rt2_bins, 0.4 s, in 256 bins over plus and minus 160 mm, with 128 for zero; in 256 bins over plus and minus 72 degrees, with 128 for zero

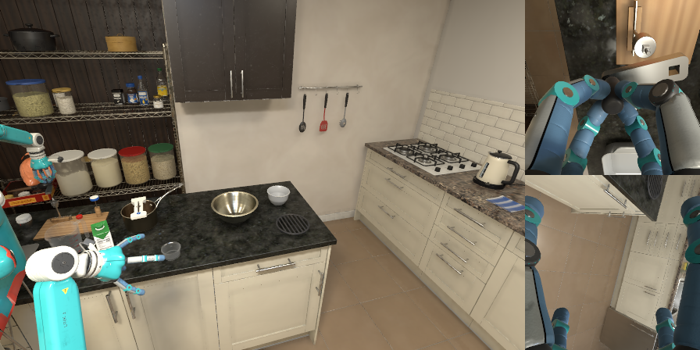R 461 -119 343, 69 38 -61, 70 -55 45, 126, tips 0 -73 123, 72 0 123, 0 72 123, -72 0 123. L 74 812 238, 1 3 -100, 56 -83 -2, 12, tips 0 12 122, 12 0 123, 0 -13 122, -13 0 123. Base. Camera 510 -753 886, 40 80 -44, 90 -44 1

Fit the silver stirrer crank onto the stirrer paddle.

0 128 128 128 128 128 128 0 128 128 128 128 128 128 128 128 128 128 128 128 138 133 134 128 129 115 254 128 128 128 128 128 128 128 128 128 128 128 128 128 128 128
